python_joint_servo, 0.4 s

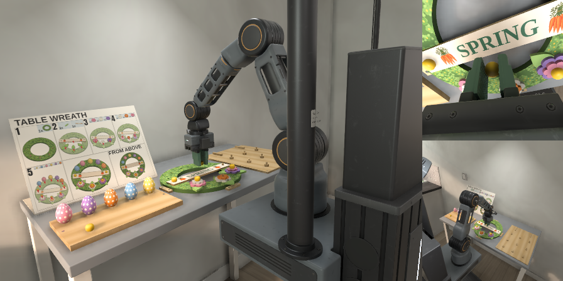R joints -9 15 118 0 47 13, 441 63 62, 0 0 -100, -7 -100 0, 18. Torso joints 454. Base. Camera -385 625 347, 78 -58 -21, -61 -79 -6
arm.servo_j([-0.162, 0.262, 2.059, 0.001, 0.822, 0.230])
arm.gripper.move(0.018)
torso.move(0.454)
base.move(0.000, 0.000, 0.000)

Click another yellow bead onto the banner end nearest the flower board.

arm.servo_j([0.070, 0.338, 2.005, -0.001, 0.799, 0.006])
arm.gripper.move(0.009)
